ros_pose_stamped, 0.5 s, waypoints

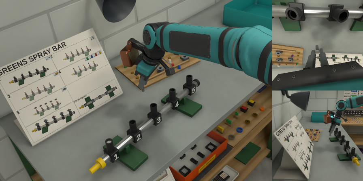R 658 53 132, 31 18 -94, -52 85 -1, 15. Base. Camera -133 446 782, 72 -33 -61, -49 -87 -10
pose: {position: {x: 0.6577, y: 0.0530, z: 0.1316}, orientation: {x: -0.266, y: 0.947, z: 0.045, w: 0.174}}
gripper: {position: 0.0147}
base: {forward: 0.0000, left: 0.0000, turn_left: 0.000}

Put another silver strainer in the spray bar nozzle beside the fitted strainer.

pose: {position: {x: 0.5427, y: 0.1529, z: 0.1589}, orientation: {x: -0.267, y: 0.947, z: 0.048, w: 0.173}}
gripper: {position: 0.0127}
base: {forward: -0.0001, left: 0.0001, turn_left: 0.000}
